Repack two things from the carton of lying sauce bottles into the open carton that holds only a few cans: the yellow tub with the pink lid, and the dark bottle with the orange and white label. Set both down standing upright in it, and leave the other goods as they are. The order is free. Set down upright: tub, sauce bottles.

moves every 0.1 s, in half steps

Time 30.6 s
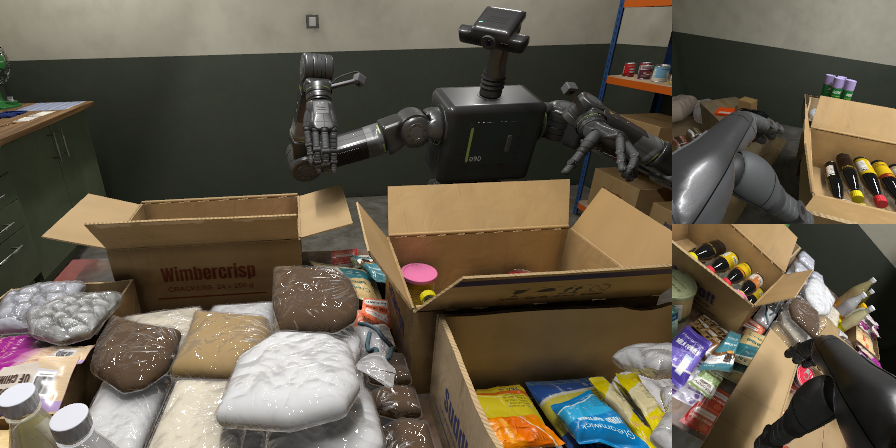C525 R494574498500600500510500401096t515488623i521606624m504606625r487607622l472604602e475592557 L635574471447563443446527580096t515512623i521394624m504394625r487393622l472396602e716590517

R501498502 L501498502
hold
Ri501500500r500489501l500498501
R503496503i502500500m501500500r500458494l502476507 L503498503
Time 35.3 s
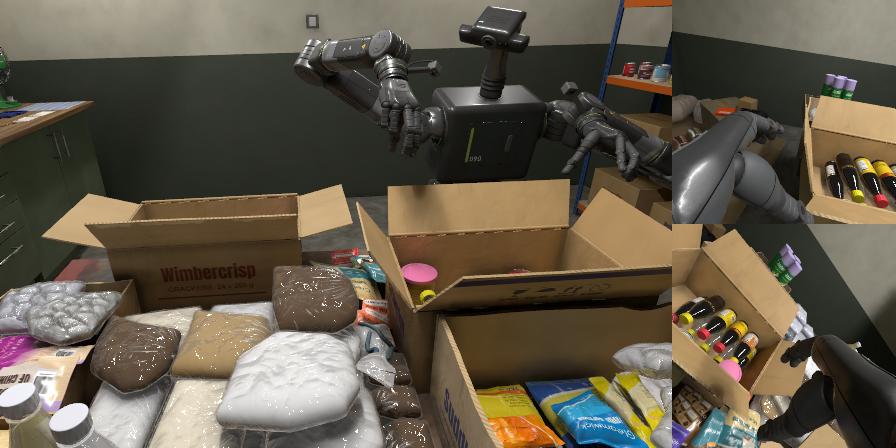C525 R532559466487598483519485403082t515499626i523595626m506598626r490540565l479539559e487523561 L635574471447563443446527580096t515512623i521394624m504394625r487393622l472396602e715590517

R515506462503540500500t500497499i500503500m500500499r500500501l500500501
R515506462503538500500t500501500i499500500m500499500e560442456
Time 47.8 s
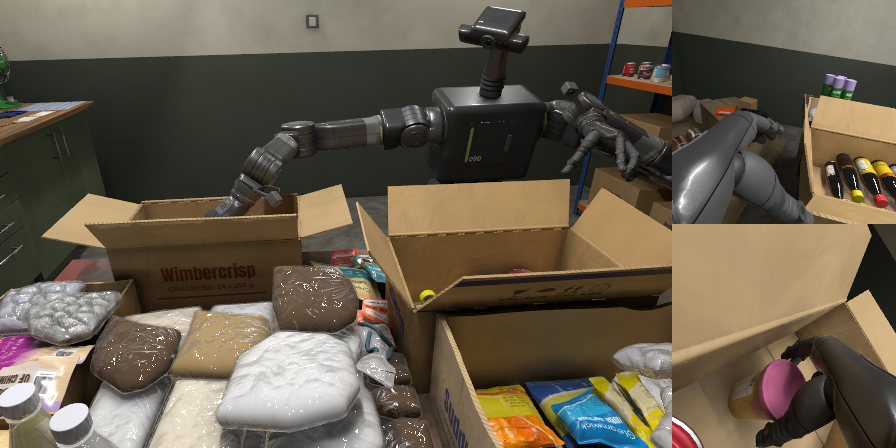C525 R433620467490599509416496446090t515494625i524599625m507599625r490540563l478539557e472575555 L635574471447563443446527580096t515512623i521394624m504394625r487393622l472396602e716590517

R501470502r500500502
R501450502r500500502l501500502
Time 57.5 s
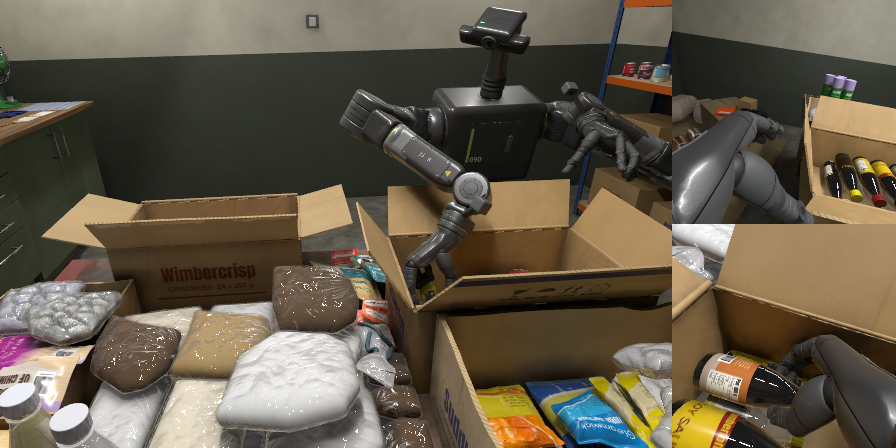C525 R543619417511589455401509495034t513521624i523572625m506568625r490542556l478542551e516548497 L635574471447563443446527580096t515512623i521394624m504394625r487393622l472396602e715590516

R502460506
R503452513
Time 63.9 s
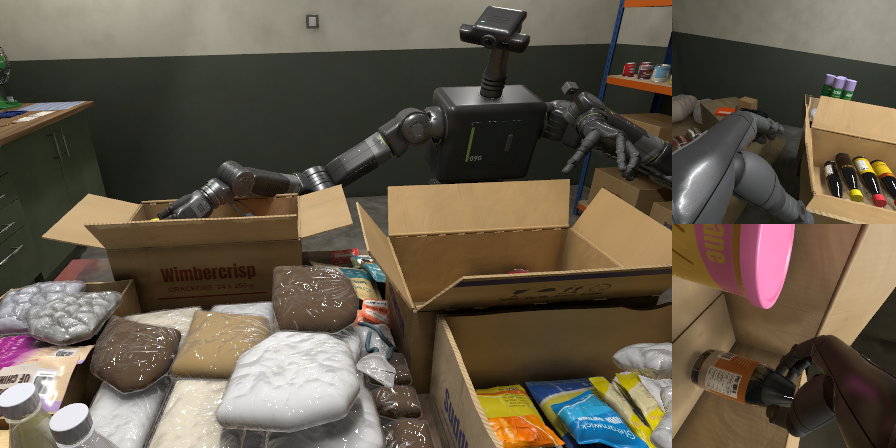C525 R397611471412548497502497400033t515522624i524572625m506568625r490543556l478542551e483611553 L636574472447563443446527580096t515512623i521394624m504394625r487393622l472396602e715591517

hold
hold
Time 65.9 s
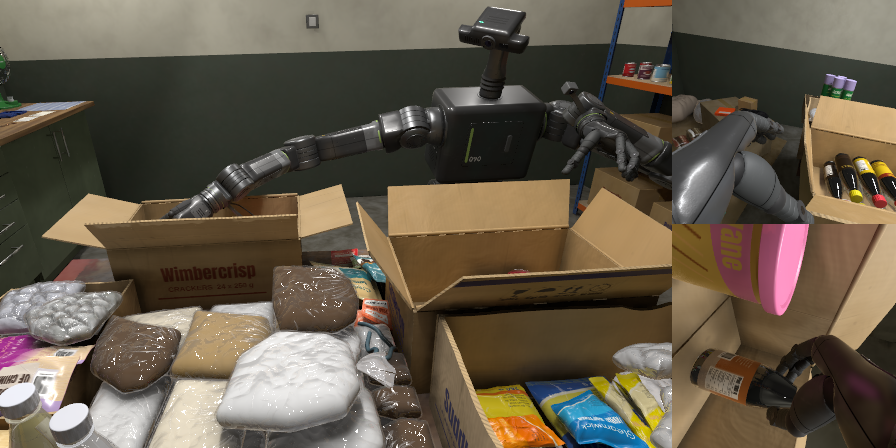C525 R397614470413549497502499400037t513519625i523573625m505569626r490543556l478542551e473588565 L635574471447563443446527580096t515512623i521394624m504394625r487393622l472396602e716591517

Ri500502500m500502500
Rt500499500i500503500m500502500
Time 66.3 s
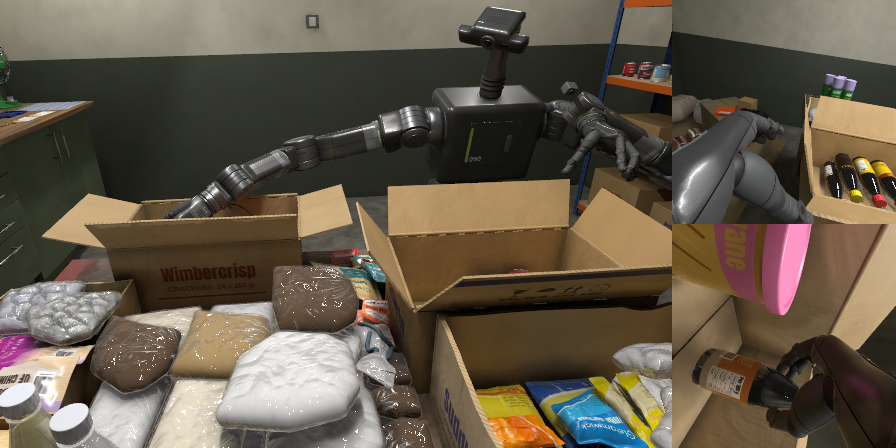C525 R397614471413549498502499400043t513517624i523578625m506573626r490543556l478542552e473588565 L635574471447563443446527580096t515512623i521394624m504394625r487393622l472396602e716591517

Rt502495500i500505500m501508500r500498507l501498506
Ri500499500m501503500l500500504
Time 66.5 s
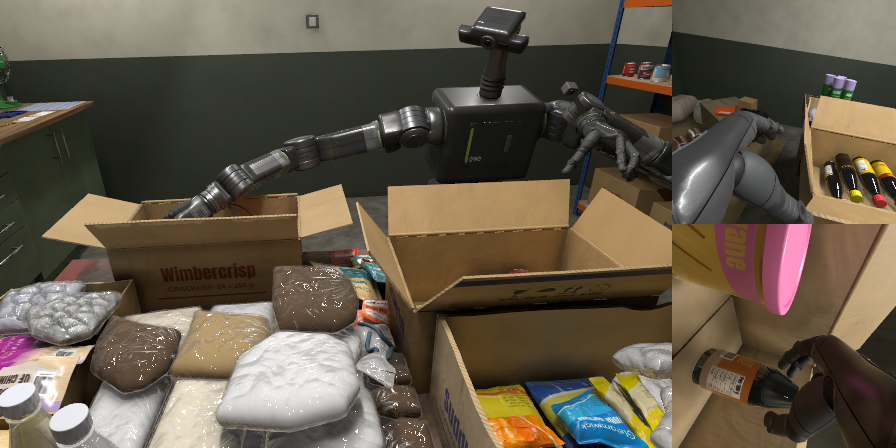C525 R397614471413549498502499400053t514513624i523583625m506579625r490541559l478540554e473588565 L635574471447563443446527580096t515512623i521394624m504394625r487393622l472396602e716591517

R507490502t500501501r500500502l500500503
R517478502r500500502l500500502
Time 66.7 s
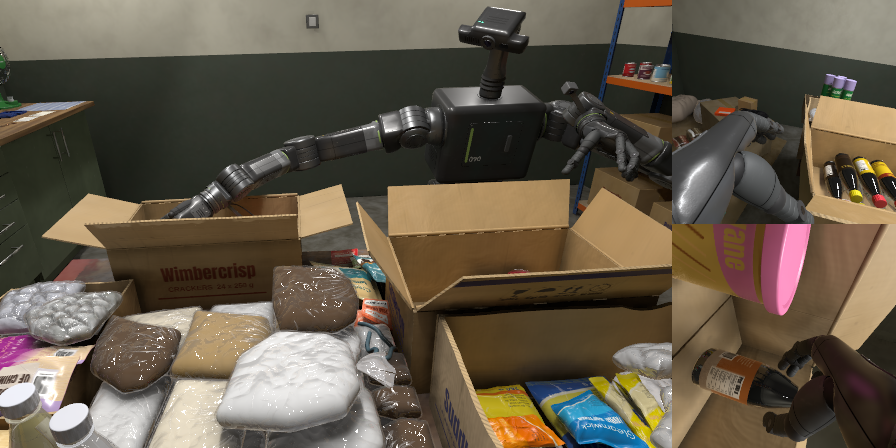C525 R397614471413549498502499400054t515512624i523582625m506581625r490541563l478540557e473588565 L635574471447563443446527580096t515512623i521394624m504394625r487393622l472396602e716591517

R527462504t500501500r500500502
R531442503
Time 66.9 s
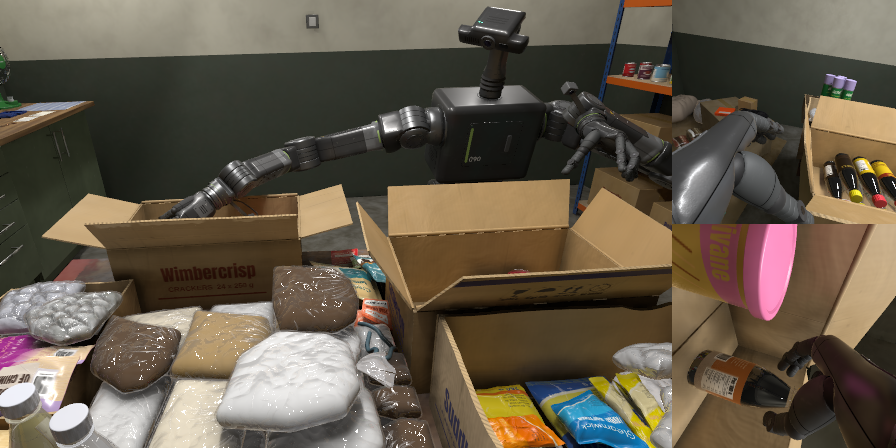C525 R400611471413549497502499400053t515513625i523581625m506581625r490541564l478540558e473589566 L635574471447563443446527580096t515512623i521394624m504394625r487393622l472396602e716591517

R528424503r500500502l501500501
R523406502
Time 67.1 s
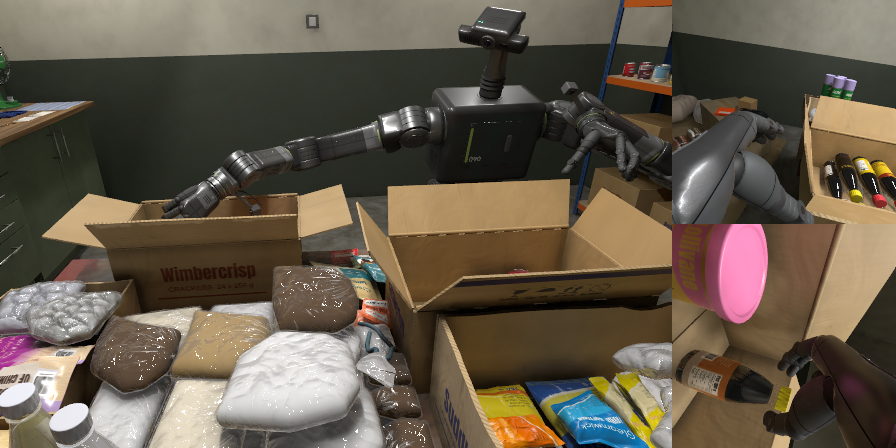C525 R402604471413549497502499400053t515513624i523581625m506581625r490541565l478540559e473589567 L635574471447563443446527580096t515512623i521394624m504394625r487393622l472396602e716591517

R517396502501500494500l501499501
R517396502502502483500
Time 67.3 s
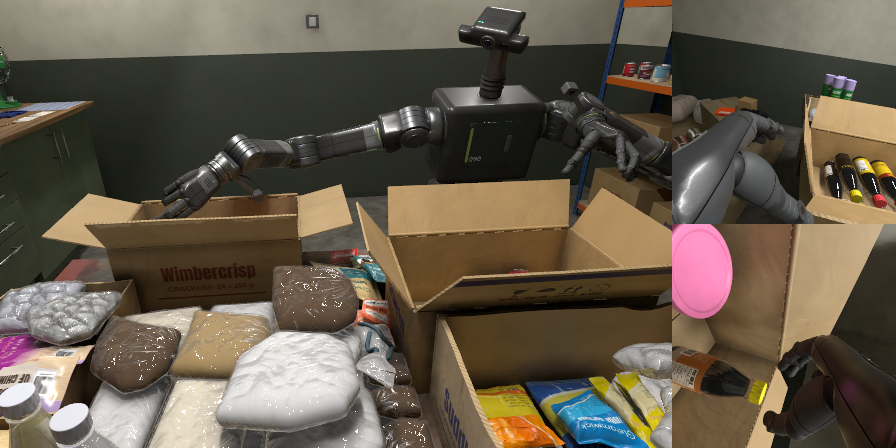C525 R404594471413550497502499400053t515513624i523581625m506581625r490541566l479539559e473587565 L635574471447563443446527580096t515512623i521394624m504394625r487393622l472396602e716591517

R517408502500502474500
R516428500501500473500
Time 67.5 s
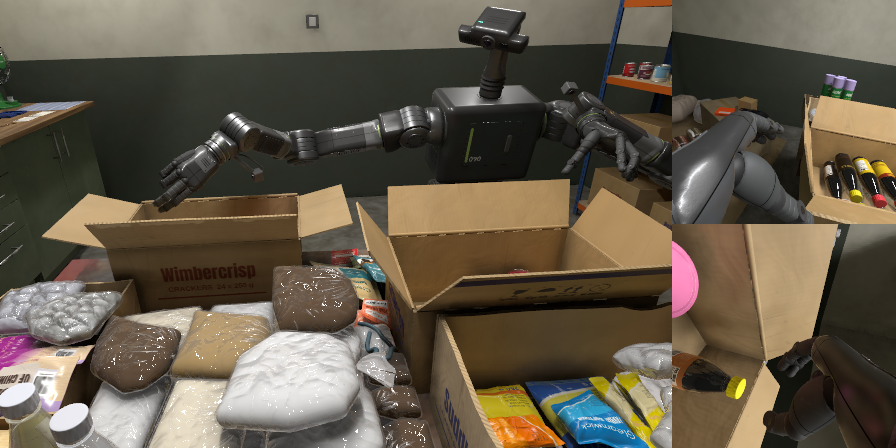C525 R406584471418557498502499400053t515513624i523581625m506581625r490541566l479539560e472583562 L635574471447563443446527580096t515512623i521394624m504394625r487393622l472396602e716591517

R513446503501500476500
R510462502500500482500
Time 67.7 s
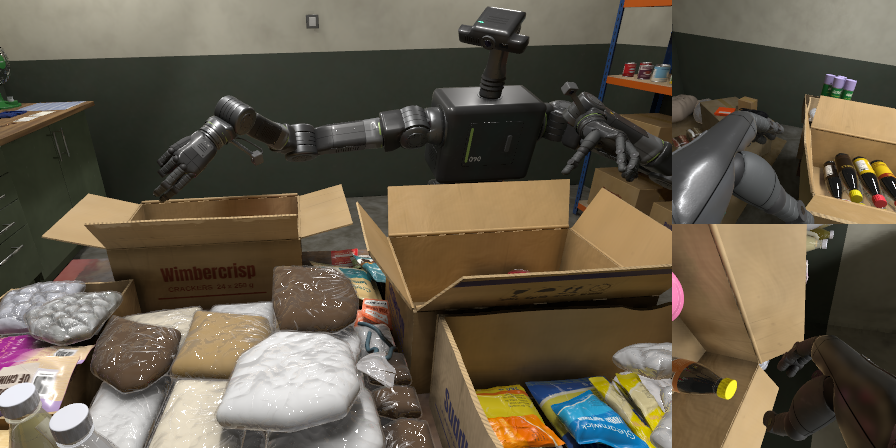C525 R407579471423564498502499400053t515513624i523581625m506581625r490541566l479539560e472578559 L635574471447563443446527580096t515512623i521394624m504394625r487393622l472396602e716591517

R507474502500500487500
hold
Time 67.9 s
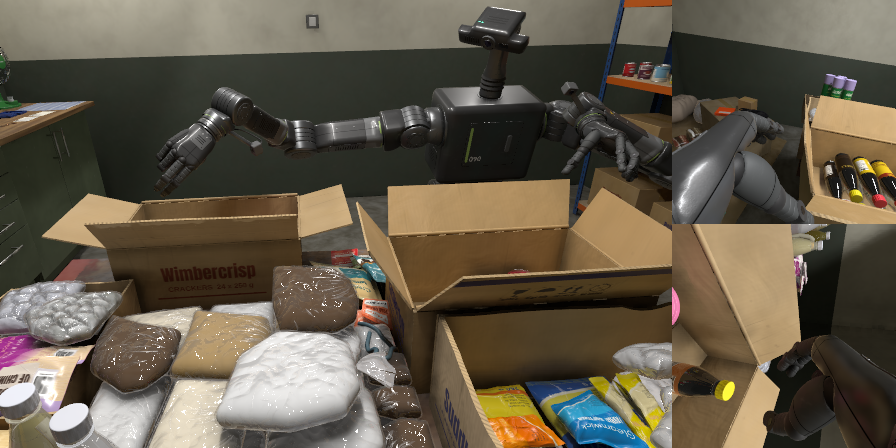C525 R408577471426567498502499400053t515513624i523581625m506581625r490541566l479539560e472576558 L635574471447563443446527580096t515512623i521394624m504394625r487393622l472396602e716591517

R503492503
hold
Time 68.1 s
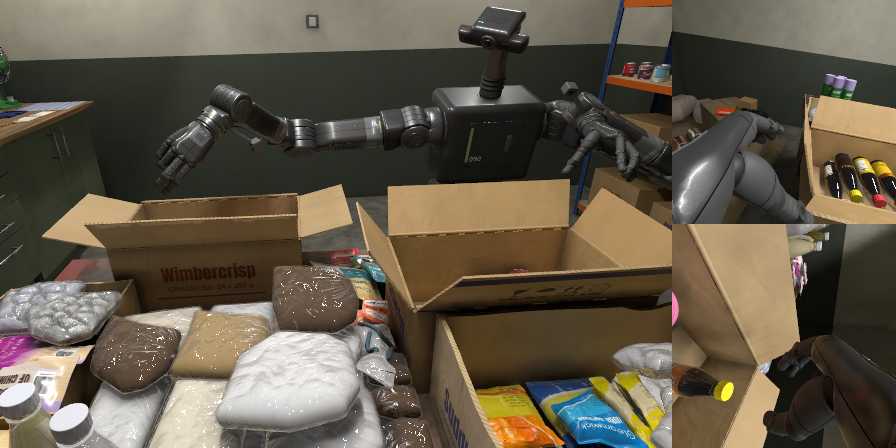C525 R408576471427568498502499400053t515513624i523581625m506581625r490541566l479539560e472576557 L635574471447563443446527580096t515512623i521394624m504394625r487393622l472396602e716591517

hold
hold
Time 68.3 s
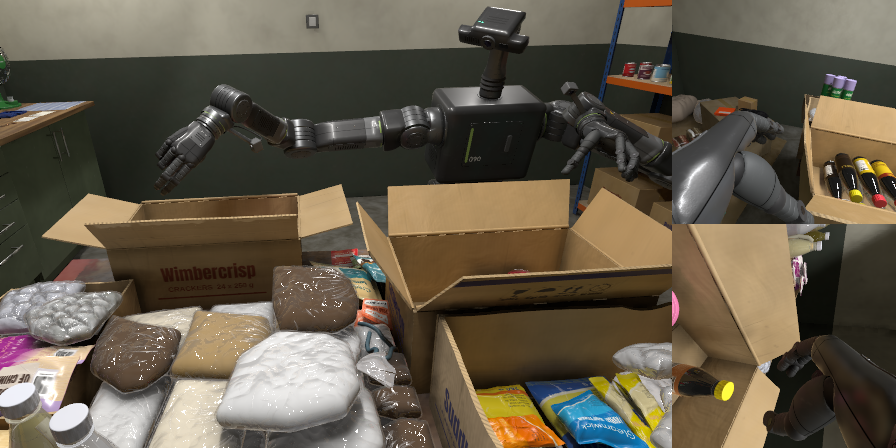C525 R408576471427568498502499400053t515513624i523581625m506581625r490541566l479539560e472576558 L635574471447563443446527580096t515512623i521394624m504394625r487393622l472396602e716591517

hold
hold
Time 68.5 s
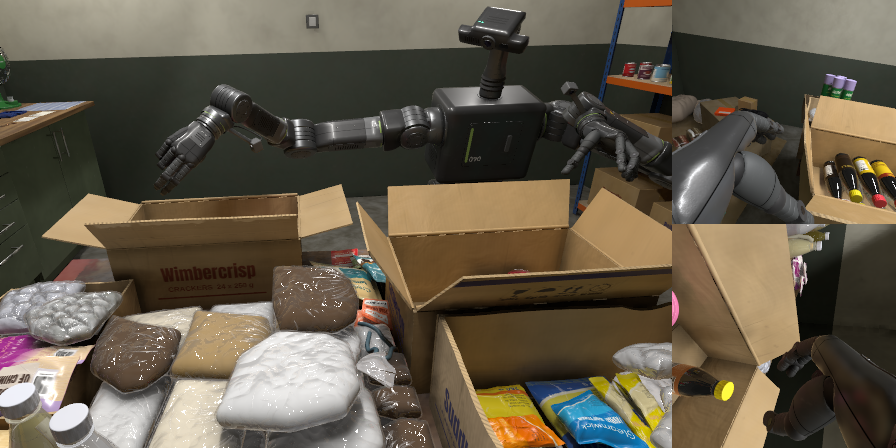C525 R408576471427568498502499400053t515513624i523581625m506581625r490541566l479539560e472576558 L635574471447563443446527580096t515512623i521394624m504394625r487393622l472396602e716591517

hold
hold
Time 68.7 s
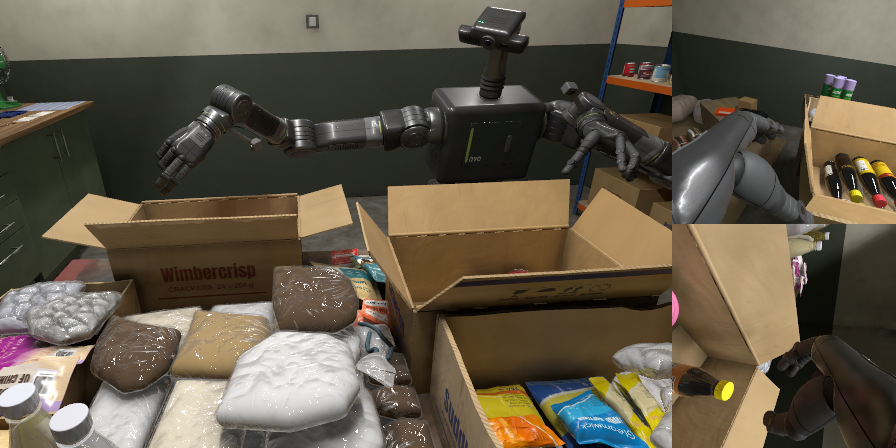C525 R408576471427568498502499400053t515513624i523581625m506581625r490541566l479539560e472576558 L635574471447563443446527580096t515512623i521394624m504394625r487393622l472396602e716591517

hold
hold
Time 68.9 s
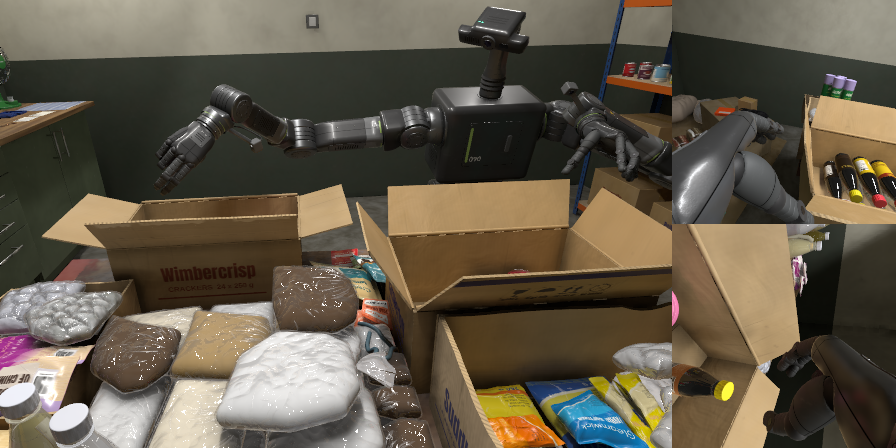C525 R408576471427568498502499400053t515513624i523581625m506581625r490541566l479539560e472576558 L635574471447563443446527580096t515512623i521394624m504394625r487393622l472396602e716591517

done
